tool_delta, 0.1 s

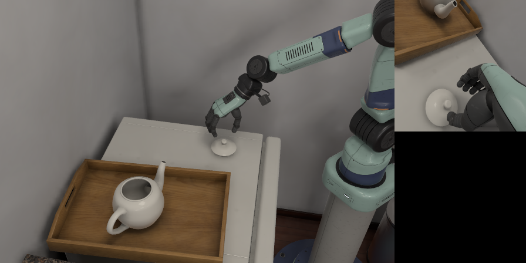R 91 891 1048, 0 100 0, -97 -1 -26, 50, tips 15 15 124, 21 80 125, 4 79 125, -13 80 122, -27 82 109. Camera 975, 0 65 76, 100 0 0

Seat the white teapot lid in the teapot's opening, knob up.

R498498512500500500499t500500500r500499500l500500500
